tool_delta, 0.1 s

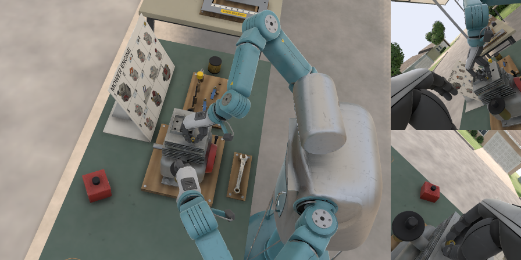R 94 1153 798, 0 100 0, -98 0 20, 6, tips 15 36 124, 21 56 125, 4 57 126. L 62 1041 564, -8 94 33, 22 34 -91, 82, tips 15 2 125, 21 -96 126, 4 -96 125. Base. Camera 2169, 7 81 58, 100 -9 0

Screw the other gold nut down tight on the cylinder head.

R501501500500500558494t502509497i499495498m500496498 L500500500t500500500i500500500m500499500 B500500500
